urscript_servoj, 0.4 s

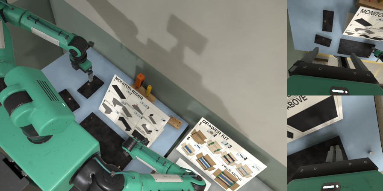R joints 56 43 -113 117 34 -67 106, 358 -187 37, 13 -3 -99, -21 -98 0, 6. L joints 109 60 -112 133 93 -79 71, 418 248 379, 0 0 -100, -1 -100 0, 110. Torso joints 849. Base. Camera 12 -323 1378, 45 21 -86, 63 -77 14
servoj([0.9690, 0.7591, -1.9690, 2.0440, 0.5851, -1.1739, 1.8434]) # right
rq_move(240) # right
servoj([1.9041, 1.0411, -1.9538, 2.3208, 1.6282, -1.3865, 1.2337]) # left
rq_move(0) # left
set_torso([0.849])
set_base([0.000, 0.000, 0.0000])

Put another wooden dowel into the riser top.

servoj([0.9552, 0.7512, -1.9707, 2.0174, 0.5760, -1.1589, 1.8411]) # right
rq_move(254) # right
servoj([1.9048, 1.0392, -1.9528, 2.3181, 1.6307, -1.3873, 1.2326]) # left
set_base([0.000, 0.000, 0.0002])
